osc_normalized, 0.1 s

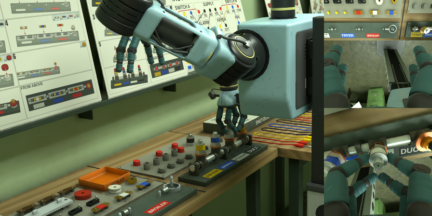R 342 -232 103, -8 2 -100, -18 -98 0, 23, tips 18 -19 131, 19 20 131, -19 8 127, -19 -8 127. L 358 202 388, 0 0 -100, 0 -100 0, 112, tips 19 66 131, 19 -66 131, -19 -66 131, -19 66 131. Base. Camera -544 1279 597, 60 -77 -23, -79 -60 -5

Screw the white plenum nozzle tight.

[0.000, 0.000, 0.000, 0.000, 0.000, 0.000, 0.86, 0.000, 0.000, 0.000, 0.000, 0.004, 0.006, 0.000, 0.000, 0.000, 0.000, 0.000, 0.000, 0.000, 0.000, 0.000, 0.000, 0.000, 0.000, -1.00, 0.000, 0.000, 0.000, 0.000, 0.000, 0.000, 0.000, 0.000, 0.000, 0.000, 0.000, 0.000, 0.000, 0.000, 0.000]
